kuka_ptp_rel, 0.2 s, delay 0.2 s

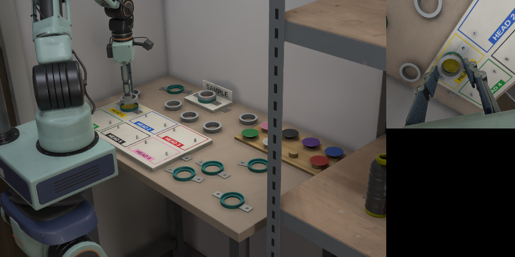R joints -63 40 -30 102 27 45 57, 412 325 66, 1 0 -100, -61 -80 -1, 56. Torso joints 399. Base. Camera -537 -1224 876, 54 70 -47, 77 -63 -5

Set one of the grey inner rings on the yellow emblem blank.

PTP_REL {A1 0.05, A2 0.04, A3 0.07, A4 0.11, A5 0.06, A6 -0.17, A7 -0.07}
GRIP(51.2)
